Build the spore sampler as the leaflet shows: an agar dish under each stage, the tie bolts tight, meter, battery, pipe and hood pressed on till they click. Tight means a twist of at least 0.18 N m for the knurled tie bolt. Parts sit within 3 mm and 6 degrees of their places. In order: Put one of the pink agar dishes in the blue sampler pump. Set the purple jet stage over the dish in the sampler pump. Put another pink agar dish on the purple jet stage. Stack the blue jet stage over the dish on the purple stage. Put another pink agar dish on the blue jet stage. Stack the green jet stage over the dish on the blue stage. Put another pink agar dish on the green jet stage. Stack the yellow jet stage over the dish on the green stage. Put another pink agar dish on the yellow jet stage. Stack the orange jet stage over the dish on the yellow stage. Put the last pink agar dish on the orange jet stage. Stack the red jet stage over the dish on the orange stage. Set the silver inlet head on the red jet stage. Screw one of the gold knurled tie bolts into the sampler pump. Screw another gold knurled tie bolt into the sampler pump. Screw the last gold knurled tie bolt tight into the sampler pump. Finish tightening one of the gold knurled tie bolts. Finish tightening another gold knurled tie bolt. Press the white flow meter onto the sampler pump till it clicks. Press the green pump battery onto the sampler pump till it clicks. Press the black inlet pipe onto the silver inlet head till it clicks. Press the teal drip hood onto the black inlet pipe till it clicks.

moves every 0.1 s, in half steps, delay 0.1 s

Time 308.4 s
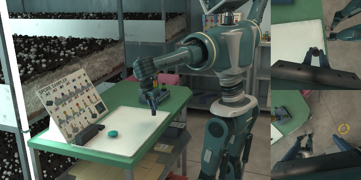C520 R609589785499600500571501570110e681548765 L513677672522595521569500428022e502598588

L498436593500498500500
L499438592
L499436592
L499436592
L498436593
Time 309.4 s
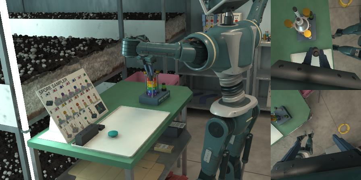C520 R609589785499600500571501570110e681548765 L512644721522595521570500429022e487584633

L499442592e514476585
L498452586e519476582
L499466569500498500500e518484566
L498480549
L499492524
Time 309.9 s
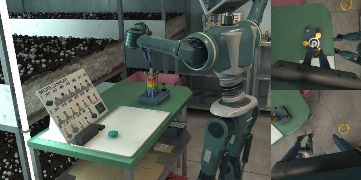C520 R609589785499600499571501570110e681548765 L512631742522595521571500429022e491578654

L500498507
hold
hold
hold
L508506509
L515512516
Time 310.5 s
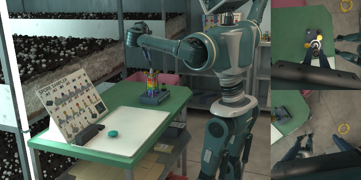C520 R609589785499600499571501570110e681548765 L512631744521595521571500429022e492578657

L515518514
L507518508
L502518501
L500516500
L500516500
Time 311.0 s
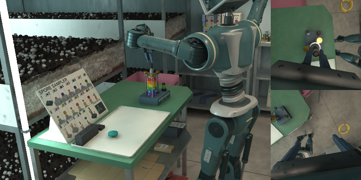C520 R609589785499600499571501570110e681548765 L514635746521595521571500429022e492580660

L500516500
L500510500
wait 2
L500508500
L502512501
L502520501
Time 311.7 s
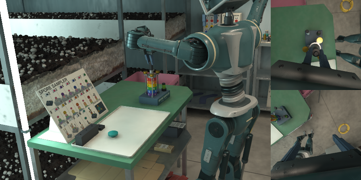C520 R609589785499600500571501570110e681548765 L514637747521595522571500429022e492581660

L500526503
L502532504
L502536504
L502536504
hold
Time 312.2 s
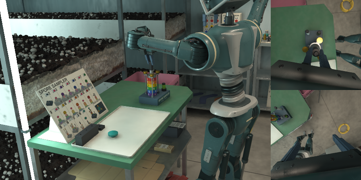C520 R609589785499600500571501570110e681548765 L515638746521595522571501429022e492582660

hold
L500524503
L500512500
L500504500
L500496500
L500494500
hold
L500494500500500500500
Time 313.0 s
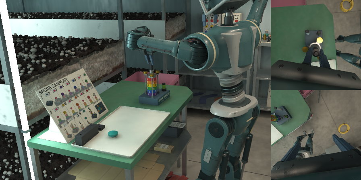C520 R609589785499600499571501570110e681548765 L515638747521595522571500429022e492582660

hold
L498494499500500500511
L500498500
L500502500
L501508498
hold
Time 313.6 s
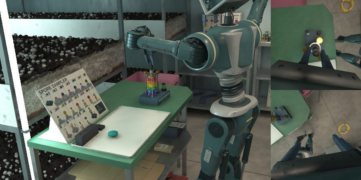C520 R609589785499600500571501570110e681548765 L514637747521595522571501429033e492581660

hold
hold
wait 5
L500480500
L500458497
L492446484499500502500
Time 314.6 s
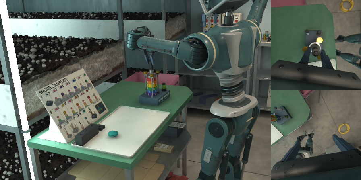C520 R609589785499600499571501570110e681548765 L515636746521595522571500429033e492581660

L482452461497500500505
L468482436496500502500e487484440
L458520416496498505508
L455544406495498506500
L457552408494498505511
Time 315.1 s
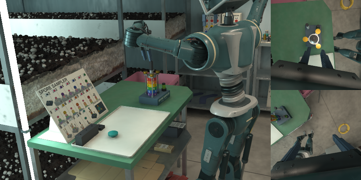C520 R609589785499600499571501570110e681548765 L510629736520596520571500429033e490577648

L455554409492500504500
L455552409494500505503
L455552409494498505500
L455552409495498504503
L455552409495498504500e511520426
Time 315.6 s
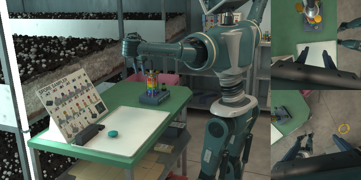C520 R609589785499600499571501570110e681548765 L498642712515598516572501430047e487584626

L454552408494498505503
L455552409494498505500
L457552408494498505503
L457552408494500505500
L455550409494500505504
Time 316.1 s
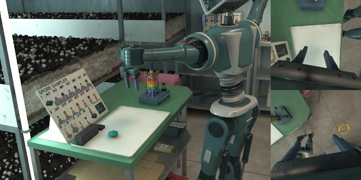C520 R609589785499600499571501570110e681548765 L485657686510599511573500432056e492591606

L455552409494498505500
L454552408494498505500
L455552409494498505500
L455550409494498505506
L455550409495498506500
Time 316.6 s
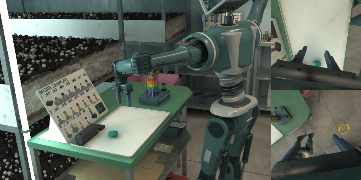C520 R609589785499600499571501570110e681548765 L473671661506600506574500432060e499595592

L457550408495498506500
L459550412495498504500
L460546420495500504504
L468534439496500505500
L478524456
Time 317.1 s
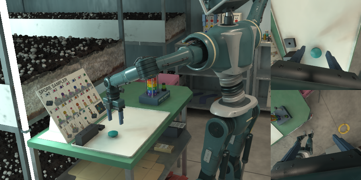C520 R609589785499600499571501570110e681548765 L462684638502600502574500433070e504597584

L490512477
L496504492499500502500
hold
hold
hold
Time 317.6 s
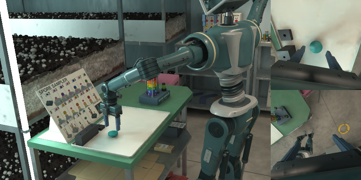C520 R609589785499600499571501570110e681548765 L459687632500600501575501433070e505597583

L502512501498498499489
L500524503
L499530502
L500528500
L500528500
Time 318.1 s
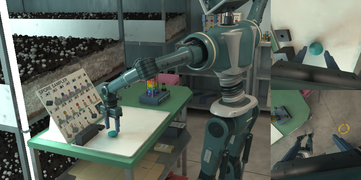C520 R609589785499600499571501570110e681548765 L459691632500600500575500434059e504598585

L500524500
L500514500
hold
hold
L500500500500500500460
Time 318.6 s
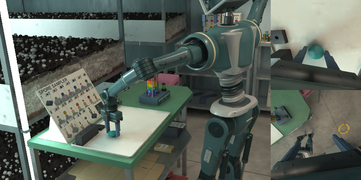C520 R609589785499600499571501570110e681548765 L459696632500600500575500434059e502599587

L500500500500500500460
L500500500500500500460
L500500500500500500490
L500500500500500500490
L500500500500500500490
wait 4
L500482503
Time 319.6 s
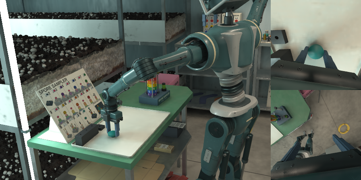C520 R609589785499600499571501570110e681548765 L459696632500600500575500434050e502599587

L504462511
L516452535
L529450562
L536450579
L539450584
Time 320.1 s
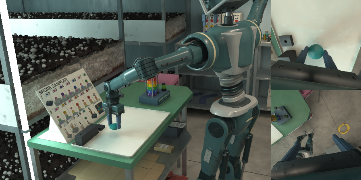C520 R609589785499600499571501570110e681548765 L462687639500600500575500434050e503598586

L541448586
L541448586
L540448587
L540450587501498498500
Re500500500 L541450588e470484557
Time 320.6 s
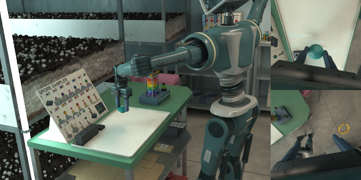C520 R609589785499600499571501570110e681548765 L472673662500600500575500434050e498597594

L540450587
L540448587
L543448587
L541448586
L541448586
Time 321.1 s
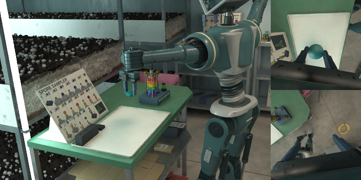C520 R609589785499600500571501570110e681548765 L483660685500600500576500435050e490593610

L540448587e486470582
L540450587500498500500
L539450584
L541448586
L541448586
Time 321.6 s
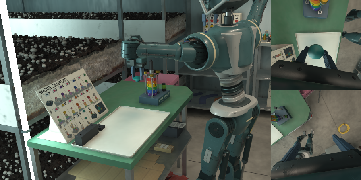C520 R609589785499600500571501570110e681548765 L494646707500600499576499435050e487586633

L541448586
L540448587
L541448586
L539452582
L534456575
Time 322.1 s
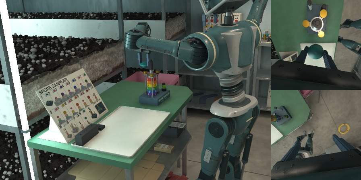C520 R609589785499600500571501570110e681548765 L505632730500600499576499435050e491580656

L527466558
L520476540
L510488520
hold
hold
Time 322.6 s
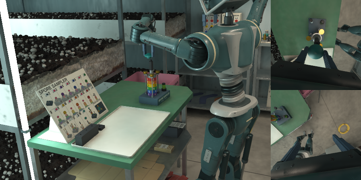C520 R609589785499600499571501570110e681548765 L511624744500600499576499435050e498576670

hold
hold
L508504509e505496506
L517508518e511496518
L515514516
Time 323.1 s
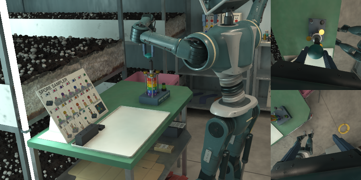C520 R609589785499600499571501570110e681548765 L512625744500600500576500435050e498576670

L508518509
L500518503
L500516500
L500516500
L500516500
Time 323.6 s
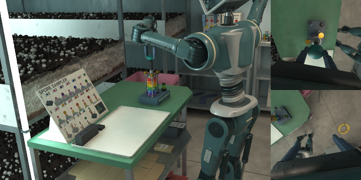C520 R609589785499600499571501570110e681548765 L514628746500600500576499435050e499577673

hold
hold
L499508502
L499514502
L499522502
L499530502
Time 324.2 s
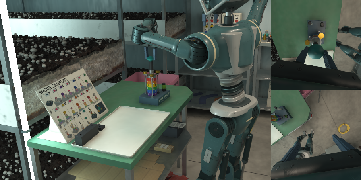C520 R609589785499600500571501570110e681548765 L514630746500600500576500435050e499578673

L499534502
L499540502
hold
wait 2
L499526502
L500514500
